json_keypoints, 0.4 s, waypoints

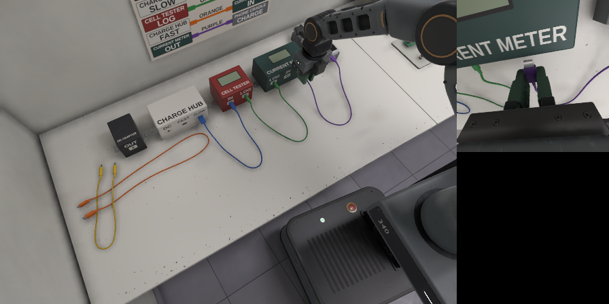R 119 -533 68, 0 1 -100, -99 -12 0, 15. Base. Camera 563 -61 793, -15 -40 -90, -93 37 -1
{"arm": {"points": [118.8, -533.7, 187.8, 136.2, -531.1, 67.8, 101.6, -535.1, 67.7]}, "base": [0.0, 0.0, 0.000]}

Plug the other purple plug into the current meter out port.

{"arm": {"points": [103.6, -546.3, 168.5, 115.8, -544.4, 48.5, 90.8, -547.4, 48.5]}, "base": [0.3, 0.0, 0.000]}
